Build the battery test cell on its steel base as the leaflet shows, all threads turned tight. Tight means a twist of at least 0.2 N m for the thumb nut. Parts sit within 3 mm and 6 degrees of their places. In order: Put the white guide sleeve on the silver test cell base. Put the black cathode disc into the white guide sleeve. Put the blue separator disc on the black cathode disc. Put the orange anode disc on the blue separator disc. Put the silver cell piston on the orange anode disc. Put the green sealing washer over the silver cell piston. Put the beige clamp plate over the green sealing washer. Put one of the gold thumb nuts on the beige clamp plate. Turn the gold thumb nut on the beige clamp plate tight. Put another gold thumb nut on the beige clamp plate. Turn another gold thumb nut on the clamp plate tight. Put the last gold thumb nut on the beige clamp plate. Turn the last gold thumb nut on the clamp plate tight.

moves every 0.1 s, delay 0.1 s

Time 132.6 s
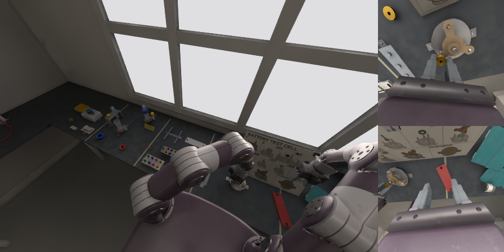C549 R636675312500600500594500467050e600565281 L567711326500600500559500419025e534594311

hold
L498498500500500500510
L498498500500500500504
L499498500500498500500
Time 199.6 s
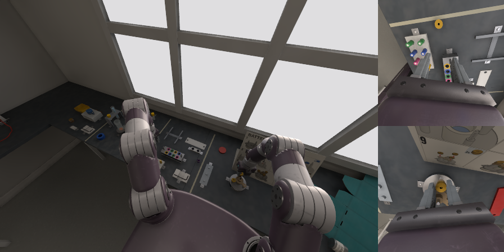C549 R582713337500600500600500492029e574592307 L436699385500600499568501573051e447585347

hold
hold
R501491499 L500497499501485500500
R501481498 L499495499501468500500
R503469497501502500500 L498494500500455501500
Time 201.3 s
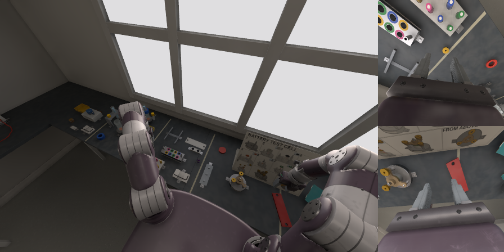C549 R625692309500600501593501463050e598574284 L424700391500600499401500484051e441590348

R547503468499506500500 L495507501500445501500
R543506471499507499500 L495508501500446500500
R537510474499507499500 L495508502501446501500
R526513482500507500500 L495509501501445501500
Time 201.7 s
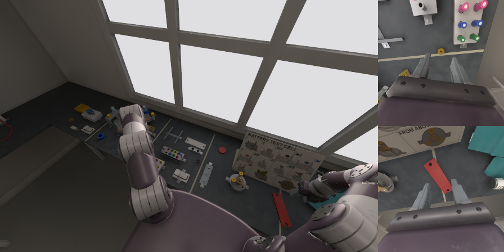C549 R644694297499600500589501454050e609578275 L422703392500600499442499418051e440595349

R515514489500506500500 L496510501500445501500
R506509495 L497512501500446500500
L497513501501446501500
R500499499500500499500 L497513500501445501500
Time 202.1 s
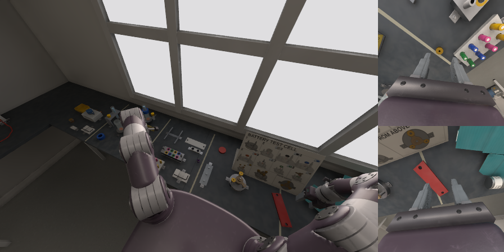C549 R649698293499600500586501448050e614584272 L420708393500600499518499402051e438600350

L498513499501446501500
L499514499500451500500
R500500499 L500513499500460500500
L500513499500476501500
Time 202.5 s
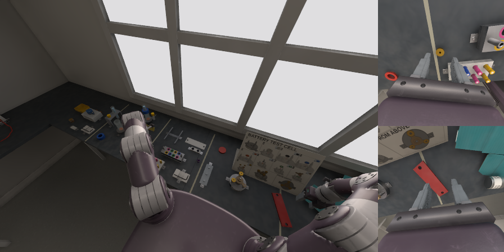C549 R650698293500600500586501448050e614584272 L420714393500600499579499439051e438605350

L500510499501491501500
L500506499
hold
hold
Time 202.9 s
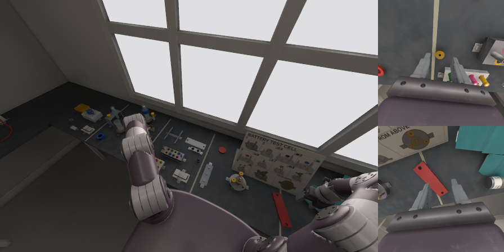C549 R650698293500600500586501448050e614584272 L420718393500600500587500451051e438609351

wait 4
L501499499
hold
hold
hold
L499504499500500500488
L498509499500499499500
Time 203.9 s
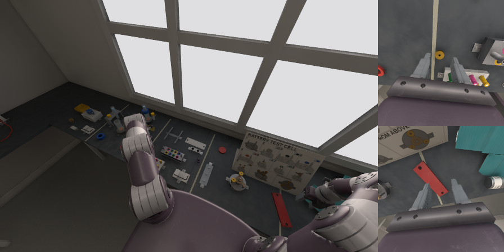C549 R650698293500600500586501448050e614584272 L420718393500600500587500451051e438609351

L498514499
L499516499
L499514499
L500510499
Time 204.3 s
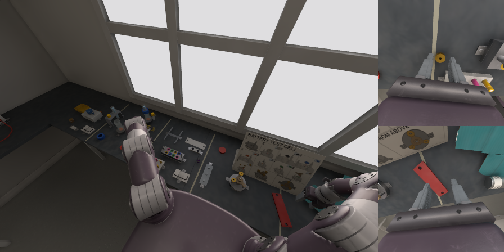C549 R650698293500600500586501448050e614584272 L420724393501600500588499452039e437615351

hold
L500501499
hold
hold
hold
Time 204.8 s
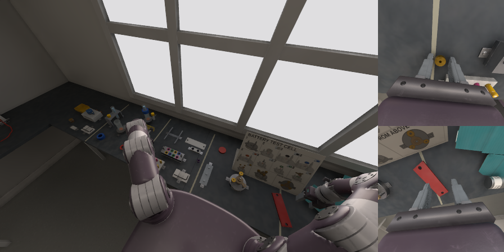C549 R650698293500600500586501448050e614584272 L419727393500600500588499452039e437618351

L500499499500500500478
hold
hold
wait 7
L500491499500500500490
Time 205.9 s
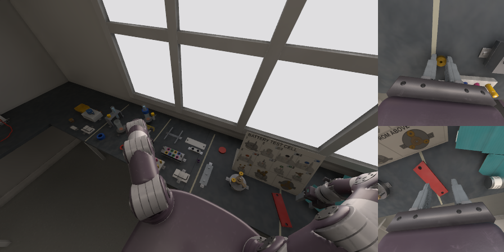C549 R650698293500600500586501448050e614584272 L419727393500600500588499452024e437618351

L500481499500501500500
L503468498500504500500
L507460496500507500500
L516455492500510500500
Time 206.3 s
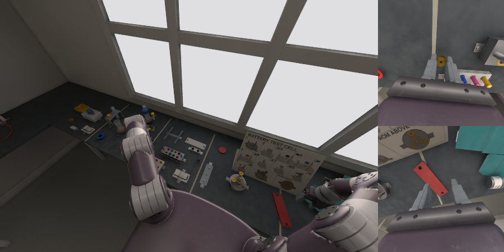C549 R650698293500600500586500448050e615584272 L420718393500600500586500448024e438611350

L527458486499512500500
L537466482499512499500
L545477479499511499500
L549488477499510499500
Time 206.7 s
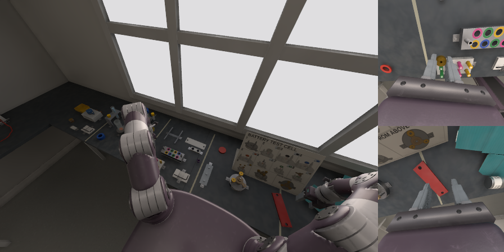C549 R650698293500600500586501448050e614584272 L432702388500600501576500435024e444591348

L550495476499510499500
L550498476500509499500
L550499476500509499500
L551500475500509500500
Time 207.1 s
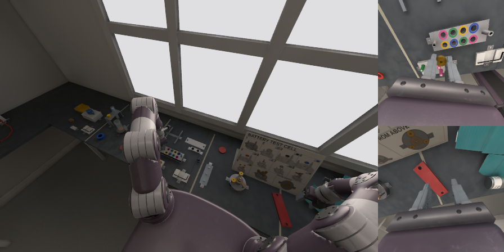C549 R649698293500600500586501448050e614584272 L453700378500600501567501426024e456582346

L551500476500509500500
L550499476499509499500
L550499476499509499500
L550500476500509499500
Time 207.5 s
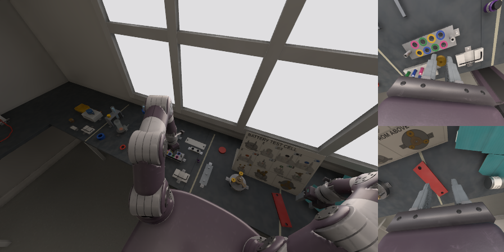C549 R649699293500600500586501448050e614584272 L474700369500600500557500418024e470579344

L550500476500509499500
L550500476500509499500
L550499476500509499500
L551500475499510499500
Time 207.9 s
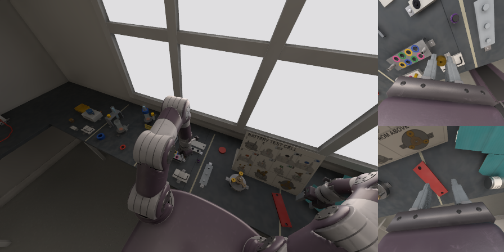C549 R649699293500600500586501448050e614584272 L495700359500600501545501411024e486577339

L551500476499510499500
L550500476500509499500
L549499477500509499500
L550500476500509499500
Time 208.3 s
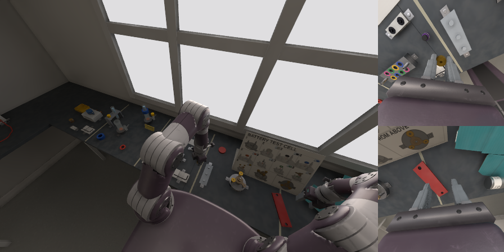C549 R649699293499600500586501448050e614584272 L516700350500600501533501406024e501577332

L550500476499509499500
L550500476499509499500
L550499477500509499500
L550499477500509499500
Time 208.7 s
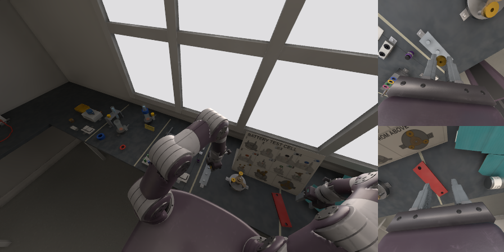C549 R649699293499600500586501448050e614584273 L537701340500600500520500402024e515579323

L550500476500509499500
L550500476500509499500
L550500476500509499500
L550499477499509499500
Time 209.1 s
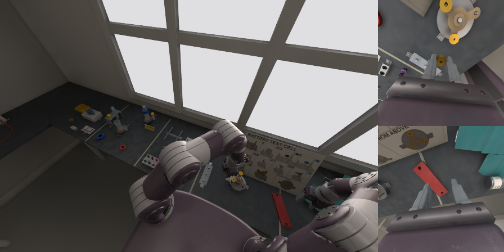C549 R649699293499600500586501448050e613584273 L558701331500600501507501400024e526583314

L549499477499509499500
L547500478500509499500
L542501480500508499500
L528505486500505499500
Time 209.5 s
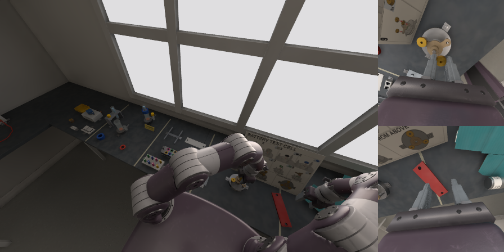C549 R649699293500600500586501448050e613584273 L578701321500600500495500400024e534590306

L513510492
L503513497500501499500
L500511499
L499506500
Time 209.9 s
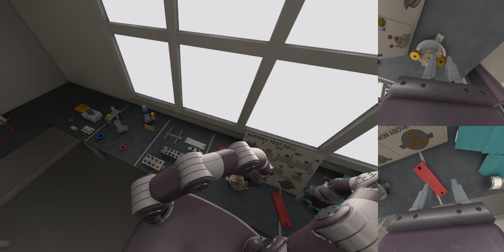C549 R649699294499600500586501448050e613584273 L584705319500600500491500400024e538597303

hold
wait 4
L498499499
hold
L498499499
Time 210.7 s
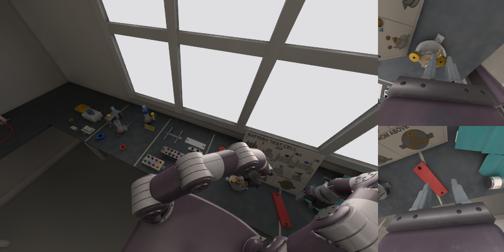C549 R649699293499600500586501448050e613584273 L584706319501600500491500400024e538598303

L498499500
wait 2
L497503500
L496506500
L497507500
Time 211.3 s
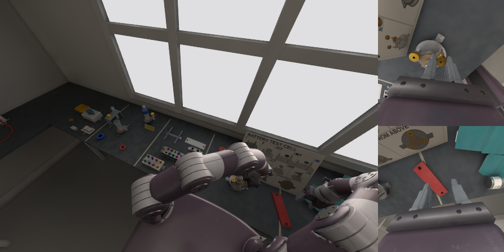C549 R649699294499600500586501448050e613584273 L584707319501600500491500400024e538599304

L499504499
L499503499
L499502499
L498502500
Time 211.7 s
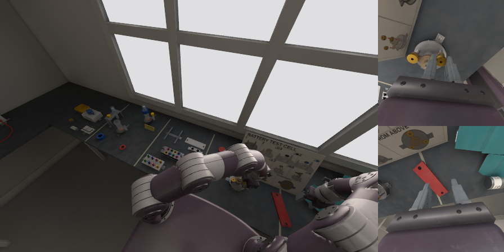C549 R649699293499600500586501448050e613584273 L583710319501600500491500400024e538601304

L498502500
L498503500
L499503499
hold
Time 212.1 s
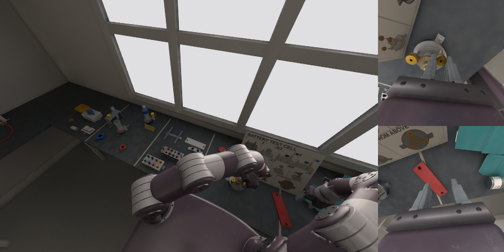C549 R649699294499600500586501448050e613584273 L583711319501600500491500400024e539602304

hold
hold
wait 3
L498501500500504500500
L498501500500523500500
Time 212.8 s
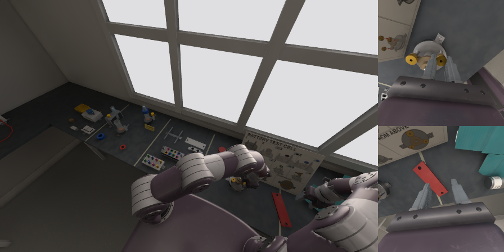C549 R649699294499600500586501448050e614584273 L584711319501600500491500400024e539602304

L498501500500543500500
L498500499500554500500
L498500499500556500500
L498500499500556500500
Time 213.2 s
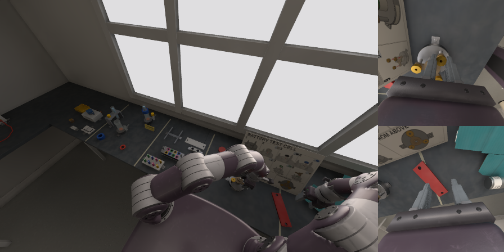C549 R649699294499600500586501448050e613584273 L584711319501600500443501418024e539602304

L498500499500556500500
L498500499500556501500
L498500499500556501500
L498500499500556500500
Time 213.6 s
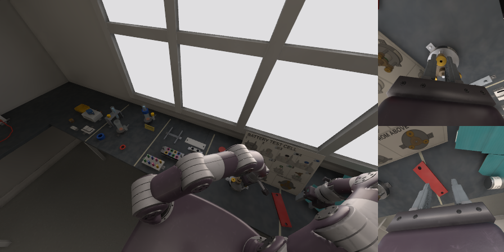C549 R649699293499600500586501448050e613584273 L584711319501600500401501484024e539602304

L498501499500556500500
L497500499500556500500
L498500499500556500500
L498500499500556500500
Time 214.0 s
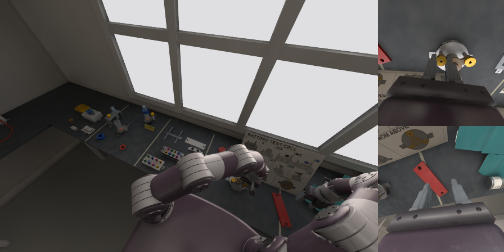C549 R649699294499600500586501448050e613584273 L584711319501600500421501561024e538602304

L498500500501556500500
L498500500501555500500
L498500499500555500500
L498500499500556501500
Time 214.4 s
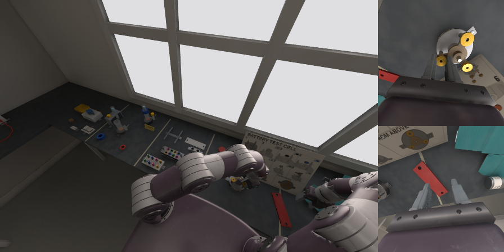C549 R649699294499600500586501448050e613584273 L584711319502600500490500600024e538602304

L498500500501556500500
L498500500501556500500
L498500500500556500500
L498500500500556500500
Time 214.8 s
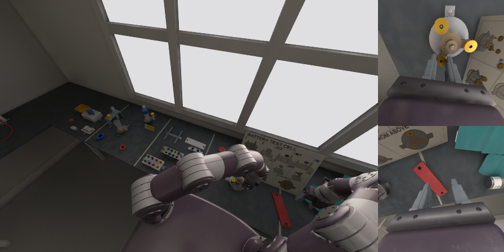C549 R649699294499600500586501448050e613584273 L584711319501600500565499576024e538602304

L498500500500555500500
L498500500500556500500
L498500500500556499500
L498500500500556499500
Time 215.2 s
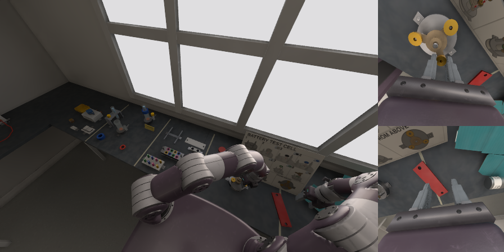C549 R649699294499600500586501448050e613584273 L583711319501600500600499504024e539602304

L498500500501556500500
L498500500501556500500
L498500500500551500500
L499500500500533500500
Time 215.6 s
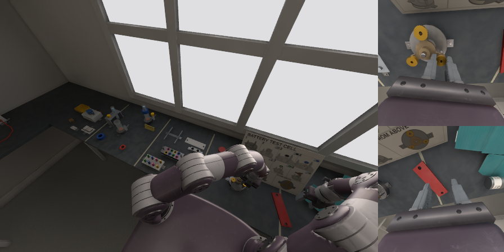C549 R649699294499600500586501448050e613584273 L583711319501600500571500430024e538602304

hold
hold
hold
L499500499500500500510
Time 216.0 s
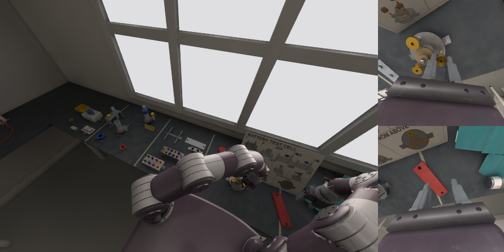C549 R649699294499600500586501448050e613584273 L584711319501600500548500412024e539602304

L499500499500500500504
hold
L499499500
L498496500500495499500
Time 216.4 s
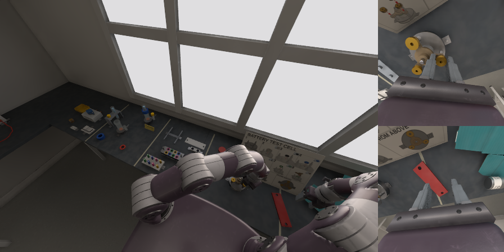C549 R649699294499600500586501448050e613584273 L583711319500600500548500412028e539603304

L498491500500488499500
L499490500500475500505
L499494499500459500500
L499497500500448500500
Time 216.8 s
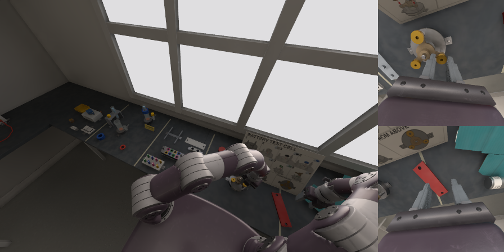C549 R649699294499600500586501448050e613584273 L583709319501600500569499428033e538600304

L499499500500444500500
L499499500500443500500
L498499499500444500500
L498499499500444500500
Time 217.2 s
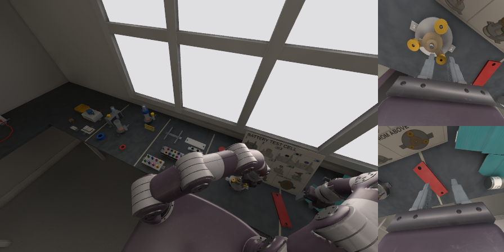C549 R649699294499600500586501448050e613584273 L583709319501600500600499500033e538600304

L499499499500444500500
L499499499500444500500
L499499500500443500500
L498499500500443500500
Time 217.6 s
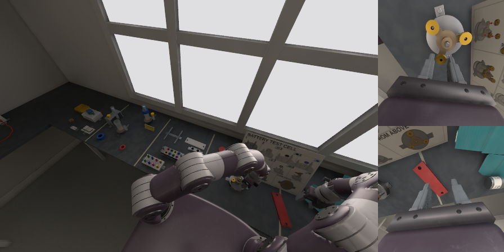C549 R649699294499600500586501448050e613584273 L583709319501600500569499573033e538600304

L498499500500444500500
L498499499500444500500
L499499499500443500500
L499499499500444500500
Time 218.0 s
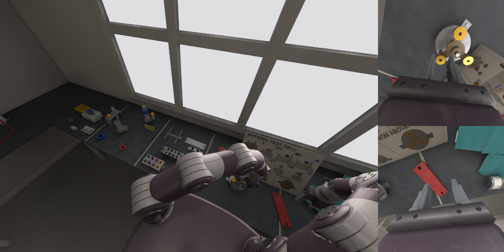C549 R649699294499600500586501448050e613584273 L583709319501600500493500600033e538600304

L499499500500444500500
L499499500500444500500
L498499499500444500500
L498499499500444499500
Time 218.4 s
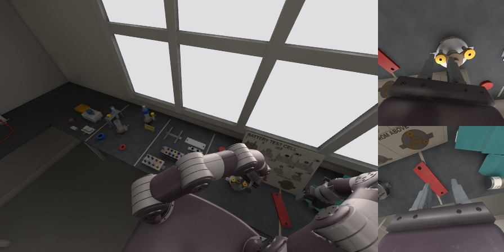C549 R649699294499600500586501448050e613584273 L583709319500600500423500563033e538600304

L498499499500444499500
L499499500500444500500
L499499500500444500500
L499499500500444500500
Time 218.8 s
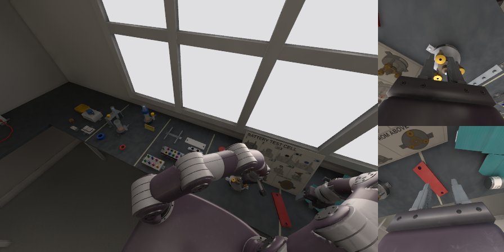C549 R649699294499600500586501448050e613584273 L583709319501600500401501486033e538600304

L499499499500444500500
L499499499500443500500
L498499499500444500500
L498499500500456500500
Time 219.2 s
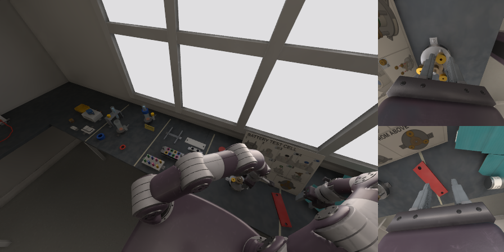C549 R649699294499600500586501448050e613584273 L583709319501600500442500418033e538600304

L498499500500478500500
hold
L499499499
hold
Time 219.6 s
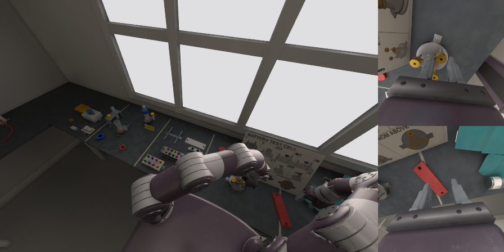C549 R649699294499600500586501448050e613584273 L583709319501600500469500405033e538600304

hold
hold
L499502499500492499500
L499504499500485499500
L499505499500489500500
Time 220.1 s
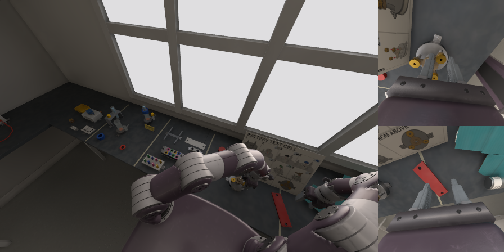C549 R649699294499600500586501448050e613584273 L583709319501600500473500404033e538601304

L499504499
hold
hold
L499499500501500500483
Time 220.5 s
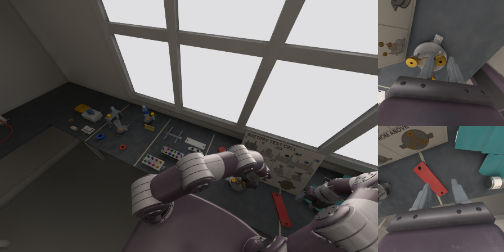C549 R649699294499600500586501448050e613584273 L583711319501600499482500402033e538602304

hold
hold
hold
L499499499500503499500
